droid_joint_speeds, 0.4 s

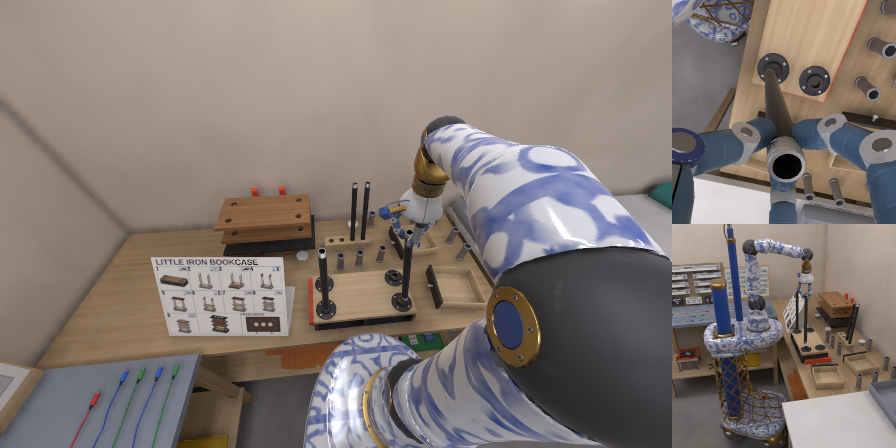R joints 10 -8 -4 112 0 76 0, 363 -72 1188, 0 0 -100, 97 -23 0, 14, tips 0 -15 145, 12 8 144, -15 8 146. Torso joints 583. Base. Head -6 46. Camera 20 143 1609, 69 -7 -72, -10 -100 0

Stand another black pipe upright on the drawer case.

[0.00, 0.00, 0.00, 0.05, 0.00, -0.05, 0.00, 0.83, 0.000, 0.000, 0.000, 0.000, 0.000, 0.000, 0.000, 0.000, 0.000, 0.000, 0.000, 0.000, 0.000, 0.00, 0.00]
